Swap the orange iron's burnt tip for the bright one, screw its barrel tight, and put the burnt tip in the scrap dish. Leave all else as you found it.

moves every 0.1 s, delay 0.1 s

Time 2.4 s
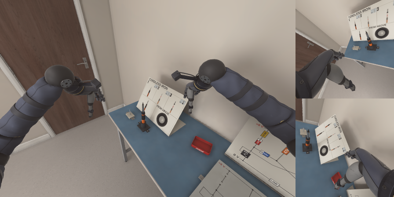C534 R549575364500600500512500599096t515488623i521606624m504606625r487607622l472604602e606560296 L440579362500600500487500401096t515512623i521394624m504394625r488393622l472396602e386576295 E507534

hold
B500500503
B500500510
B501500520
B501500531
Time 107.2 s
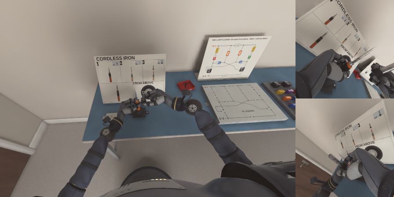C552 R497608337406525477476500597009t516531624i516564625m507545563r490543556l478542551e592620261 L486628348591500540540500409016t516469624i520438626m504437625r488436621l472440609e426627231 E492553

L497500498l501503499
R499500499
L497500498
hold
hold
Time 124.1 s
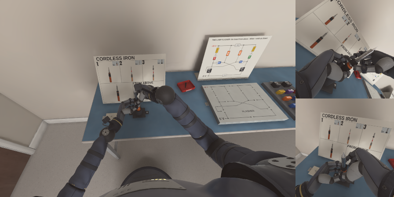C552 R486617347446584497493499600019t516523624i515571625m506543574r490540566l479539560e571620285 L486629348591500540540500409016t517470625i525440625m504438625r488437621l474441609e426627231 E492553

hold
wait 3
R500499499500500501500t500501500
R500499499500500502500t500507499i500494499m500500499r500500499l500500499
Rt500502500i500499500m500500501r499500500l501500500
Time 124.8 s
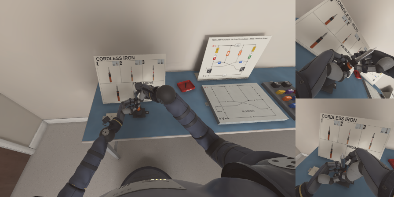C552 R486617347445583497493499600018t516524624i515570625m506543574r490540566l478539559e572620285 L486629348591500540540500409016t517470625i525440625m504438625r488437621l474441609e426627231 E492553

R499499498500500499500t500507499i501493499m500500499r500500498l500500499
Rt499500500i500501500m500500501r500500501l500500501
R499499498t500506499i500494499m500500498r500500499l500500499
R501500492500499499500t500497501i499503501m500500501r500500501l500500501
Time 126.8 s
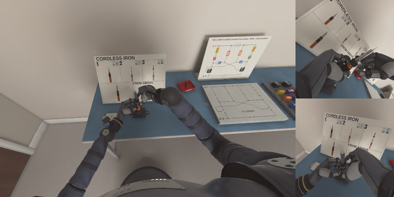C552 R490617343446584494486499599019t515525624i514575626m506543574r490540566l479539560e578619283 L486629348592500540540500408016t517470625i525440625m506438625r488437621l473441609e426627231 E492553

R496500523i501490499
R485500521500499500500i500497499
R480500509501499500500i500501500 Lt502470488l501502500
R479499502501499500500
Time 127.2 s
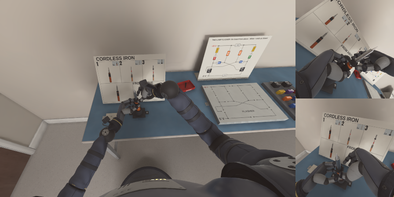C552 R487618350446584492484500599020t512520624i515567625m506543574r490540566l479539560e575617288 L486629348591500540540500409016t517470625i525440625m506438625r488437621l473441609e426627231 E492553

R480501501500499500500t504507500i500502501
R490500489500499500500t504511499
R504500475t502512499
R514499477501499500500t500505500
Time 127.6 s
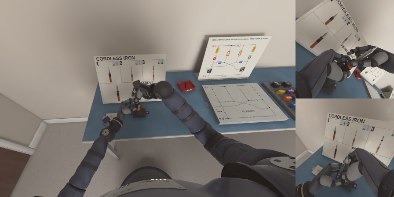C552 R483618346446584491482499598016t516525624i515569626m506544575r490540566l479539560e572619287 L486629348591500540540500409016t517470625i525440625m506438625r488437621l474441609e426627231 E492553

R518499488500498500500t499500500
R519499495t499497500
R518499498500499499500i499493499
R507500510500498499500i500489498
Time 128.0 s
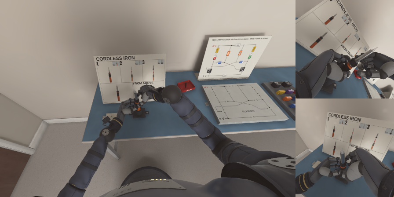C552 R490618343447584490481499598020t515525624i515577627m506543574r490540566l479539560e578618284 L486629348592501540540500408016t517470625i525440625m506438625r488437621l474441609e426627231 E492553

R494499523500498500500i500490498
R484499520i500497499
R480500508500499500500i500501500
R479500501i500502501
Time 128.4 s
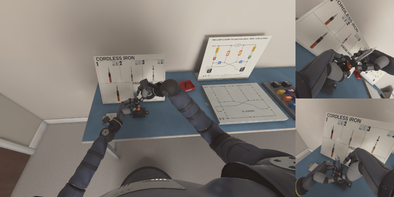C552 R486618351447584488478500597022t512518624i515567625m506543574r490540566l479539560e574616290 L486629348591501541541500409016t517470625i525440625m506438625r488437621l474441609e426627231 E492553

R479501499501499500500t504507500
R490501488501499500500t504511500
R505500476t503512499e513504488
R516499478500499500500t501505500
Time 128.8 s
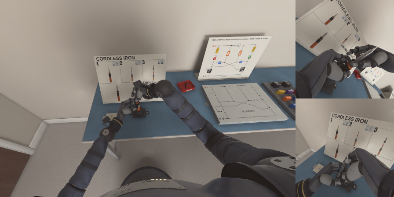C552 R483618346447584488476499597016t516525624i515569626m506544575r490540566l479539560e574617288 L486629348591500540540500409016t517470625i525440625m506438625r488437621l474441609e426627231 E492553

R518499488t499500500
R519499496500499499500t499497500
R518499499500498499500i500493499
R507500510i500489498
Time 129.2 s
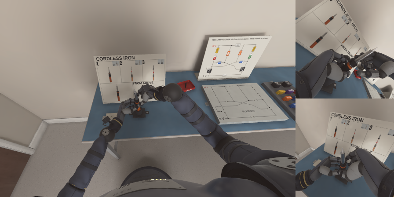C552 R491618344448584487474499597020t515525624i515575626m506543574r490540566l479539560e581616286 L486629348592500540540500408016t517470625i525440625m506438625r488437621l474441609e426627231 E492553

R493499522i501490498
R483499519500499500500i500497499
R479500507500498500500i500501500
R479500501i500502501
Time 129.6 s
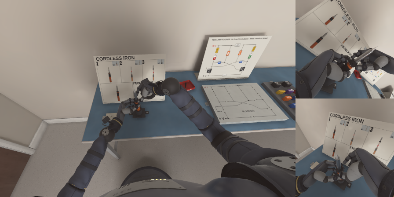C552 R487618351448584485472500596020t513520624i515567625m506543574r490540566l479539560e577615291 L486629348591500541541500409016t517470625i525440625m506438625r488437621l474441609e426627231 E492553

R480501499500499500500t503507500i500502501
R491501487t503511499
R506500476t502512499
R516499479500499500500t501506500
